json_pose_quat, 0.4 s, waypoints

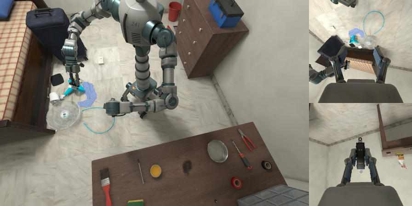R 534 -183 876, 56 37 -74, -51 86 4, 23. L 488 160 898, -5 -48 -88, 81 49 -31, 73. Base. Camera 535 514 1640, -33 -19 -92, -64 76 7
{"right": {"position": [0.534, -0.183, 0.876], "rotation": [0.343, -0.240, 0.901, 0.115], "gripper": 0.023}, "left": {"position": [0.488, 0.160, 0.898], "rotation": [0.092, 0.449, 0.859, -0.228], "gripper": 0.073}, "base": [0.000, 0.000, 0.000]}

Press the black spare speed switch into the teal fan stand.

{"right": {"position": [0.535, -0.181, 0.877], "rotation": [0.343, -0.240, 0.901, 0.113], "gripper": 0.001}, "left": {"position": [0.488, 0.161, 0.898], "rotation": [0.094, 0.448, 0.859, -0.230]}, "base": [-0.039, -0.074, -0.114]}
